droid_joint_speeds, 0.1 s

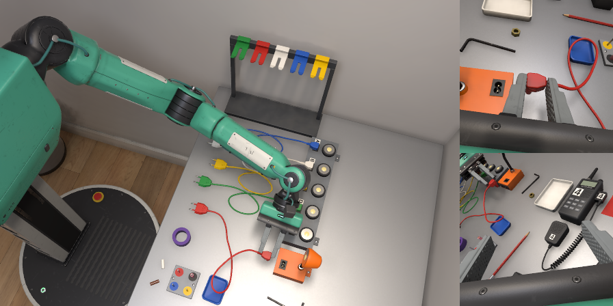R joints 13 44 -12 99 -87 57 -36, 611 -287 165, 45 76 -47, 74 -61 -27, 110. L joints 40 20 -32 61 -91 78 -79, 687 119 75, -1 -83 -56, -100 -1 3, 24. Torso joints 708. Camera 736 -194 1257, -19 41 -89, 92 39 -2

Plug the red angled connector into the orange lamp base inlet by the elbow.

[0.00, 0.00, 0.00, -0.01, 0.00, 0.00, 0.00, 0.00, 0.26, -0.15, -0.05, -0.50, 0.03, 0.11, -0.26, 1.00, 0.000]
